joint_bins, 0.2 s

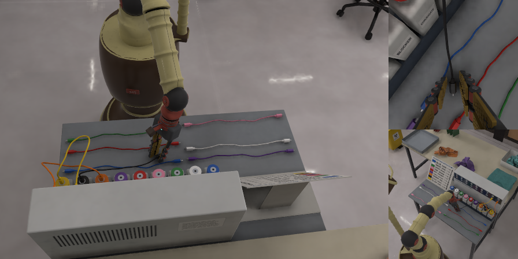R joints -25 -12 90 50 -21 45 -103, 577 180 748, 23 -18 -96, -61 -79 0, 25. Torso joints 88. Base. Camera 1243 291 1904, -57 1 -82, -10 99 8

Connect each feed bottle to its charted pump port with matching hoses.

128 128 128 128 128 128 128 0 128 128 128 128
